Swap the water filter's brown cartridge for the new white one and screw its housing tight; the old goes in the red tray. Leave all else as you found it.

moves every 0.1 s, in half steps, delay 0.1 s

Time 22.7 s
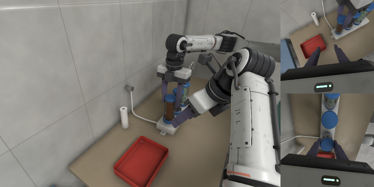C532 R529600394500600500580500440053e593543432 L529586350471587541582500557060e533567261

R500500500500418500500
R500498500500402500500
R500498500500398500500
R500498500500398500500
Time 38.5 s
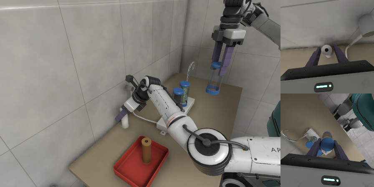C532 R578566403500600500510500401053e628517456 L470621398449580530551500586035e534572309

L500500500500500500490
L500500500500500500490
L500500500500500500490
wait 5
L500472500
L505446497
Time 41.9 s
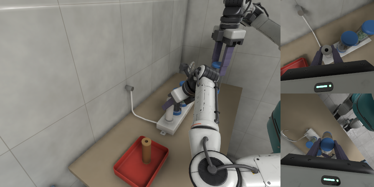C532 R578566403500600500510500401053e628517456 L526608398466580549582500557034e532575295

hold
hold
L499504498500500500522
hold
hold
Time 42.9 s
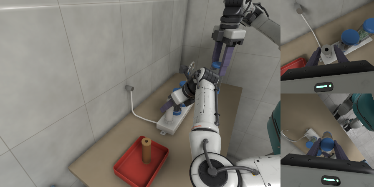C532 R578566403500600500510500401053e628517456 L526609398466580549582500557056e532576295

R488500497 L521446464
R466498494 L528430452
R442498489 L525432435497500499534
R423498485 L511446420494500496500
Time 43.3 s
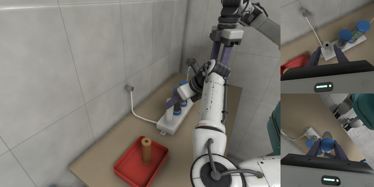C532 R573566402500600500510500401053e622517453 L532596389466580549582500557056e530570290

R411500484 L500464405493500494500
R407500484e443494449 L491478399493500494500
R407498484 L487486396493500494500
R407496484 L488488398493500494500
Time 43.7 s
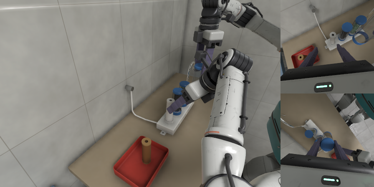C532 R553566398501600500510500401053e609517441 L531588368468583546582500557090e530566272

R408498483 L488488413493500494500
R411500484 L490492436494500496500
R426502488 L495496460
R453510493 L499500483497500499500
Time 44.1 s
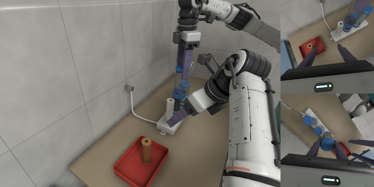C532 R534566395501600500510500401053e597518426 L529586351471586543582499557090e534564257

R477512498
hold
hold
hold
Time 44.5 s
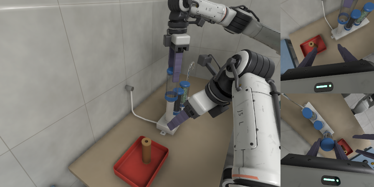C532 R529568394500600500510500401053e596519424 L529586350471586542582500557090e534564257

R499498498
R499502498
R500522500
R500542500
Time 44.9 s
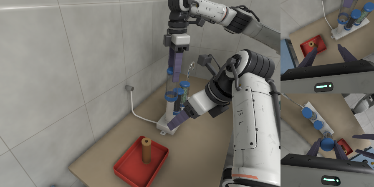C532 R529568394500600500510500401053e595520424 L529586350471586542582500557090e534564257

R500556500
R500564500
R500566500
R500564500
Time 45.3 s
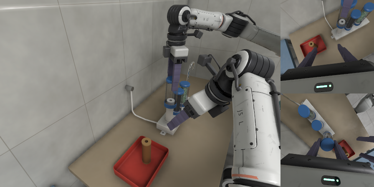C532 R529581394500600501510501401053e595526428 L529586350471586542582500557090e534564257

R500564500
R502560499e498522510
R502546499e499516507
R500532500e500512504
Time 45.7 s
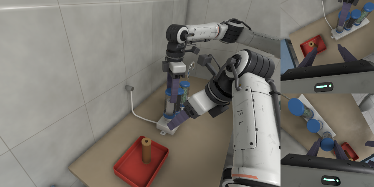C532 R529595394500600501510500401053e595532431 L529586350471586542582500557090e534564257

R500524500
R501518502
R500510500
R500504500
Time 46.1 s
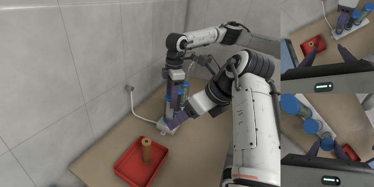C532 R529599394500600500510500401053e594533431 L529586350471586542582500557090e534564257

hold
hold
R500504500500546500500
R500506500500592500500
R500506500500608500500
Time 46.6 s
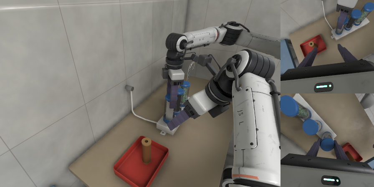C532 R529599394500600500486500401053e594533431 L529586350471586542582500557090e534564257

R500506500500610500500
R500506500500610500500
R500506500500610500500
R500506500500610500500e501488497
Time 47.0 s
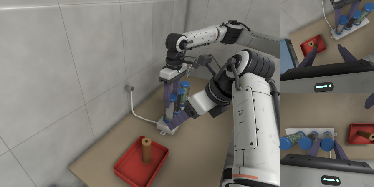C532 R529600394500600500418500443053e595531431 L529586350471586542582500557090e534564257

R500506500500610500500
R500506500500610500500
R500506500500610500500
R500506500500610500500e502484495
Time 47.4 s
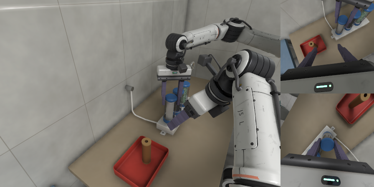C532 R529600394500600500403500522053e595529430 L529586350471586542582500557090e534564257

R500506500500610500500
R500506500500610500500
R500506500500610500500
R500506500500610500500
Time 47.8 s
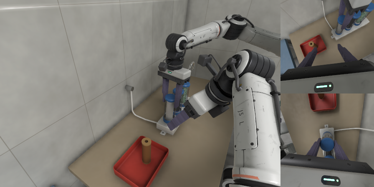C532 R529600394500600500451500587053e595525429 L529586350471586542582500557090e534564257

R500506500500610500500
R500506500500610500500
R500506500500610500500e502482490
R500506500500610500500
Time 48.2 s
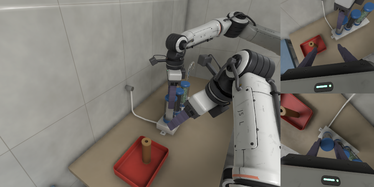C532 R529600394500600500531500595053e596522427 L529586350471586542582500557090e534564257

R500506500500610500500
R500506500500610500500
R500506500500610500500
R500506500500610500500e501480484
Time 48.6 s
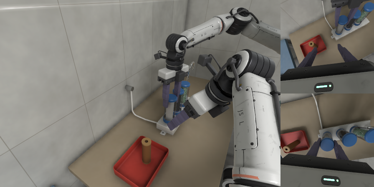C532 R529600394500600500591500541053e596519425 L529586350471586542582500557090e534564257

R500506500500610500500
R500506500500610500500
R500506500500602500500
R500506500500564500500
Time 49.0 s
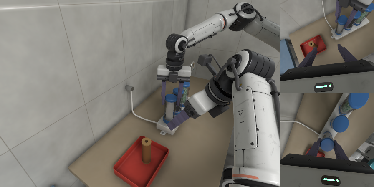C532 R529600394500600500592500461053e597514421 L529586350471586542582500557090e534564257

R500506500500524500500
hold
hold
R500506500500500500513
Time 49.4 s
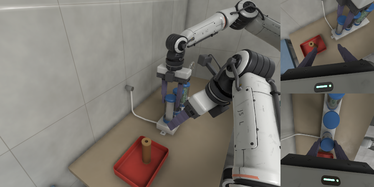C532 R529600394500600500583500444053e597514421 L529586350471586542582500557090e534564257

hold
hold
hold
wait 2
R499498498500492500500
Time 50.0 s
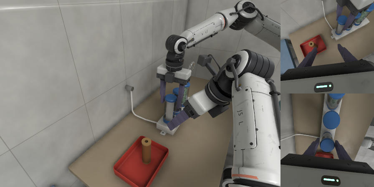C532 R529601394500600500583500444066e597514421 L529586350471586542582500557090e534564257

R499498498500454500500
R500500500500412500500
R501500502500394500500
R500500500500392500500
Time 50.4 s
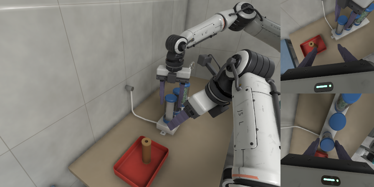C532 R529601394500600500599500486066e596517424 L529586350471586542582500557090e534564257

R500500500500392500500
R500500500500392500500e501512511 L500500500
R500500500500392500500
R500500500500392500500
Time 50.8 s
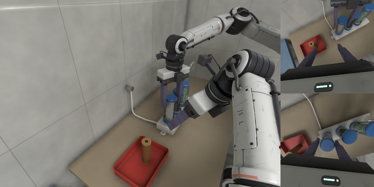C532 R529601394500600500577500563066e596520426 L529586350471586542582500557090e534564257

R500500500500392500500
R500500500500392500500
R500500500500390500500
R500498500500390500500
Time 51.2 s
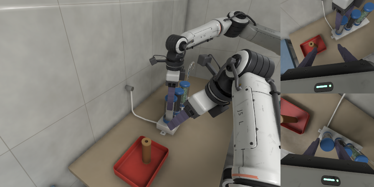C532 R529601394500600500505500600066e595525428 L529586350471586542582500557090e534564257

R500500500498392501500
R500500500500392500500e500510504
R500500500500392500500
R499500498500392500500
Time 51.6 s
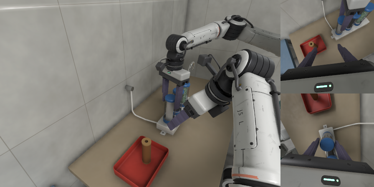C532 R529601394500600500430500571066e595527430 L529586350471586542582500557090e534564258

R500500500500392500500
R500500500500392500500
R500500500500392500500
R500500500500390500500e498506501
